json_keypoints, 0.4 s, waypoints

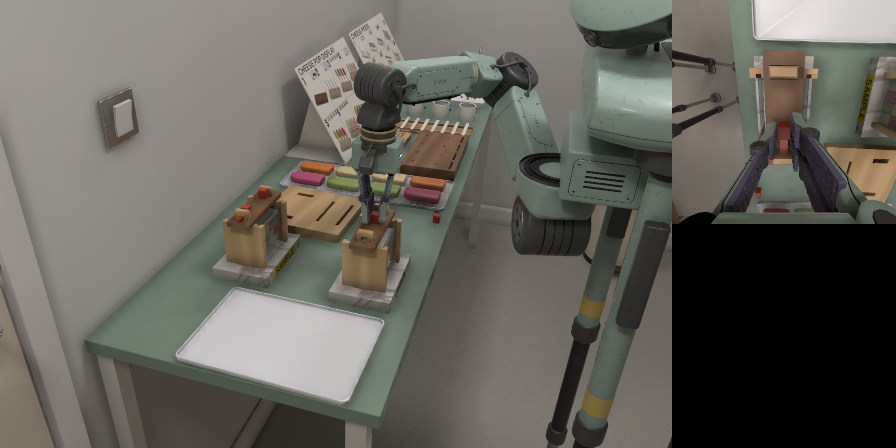R 539 -6 154, 0 0 -100, 100 -1 0, 15. Base. Camera 287 972 694, 28 -83 -49, -95 -32 0
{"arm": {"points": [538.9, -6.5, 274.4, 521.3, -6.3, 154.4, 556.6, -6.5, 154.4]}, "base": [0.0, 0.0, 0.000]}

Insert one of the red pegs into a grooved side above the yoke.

{"arm": {"points": [538.7, -16.1, 273.3, 523.5, -15.7, 153.3, 553.9, -15.8, 153.3]}, "base": [0.0, -0.2, 0.000]}
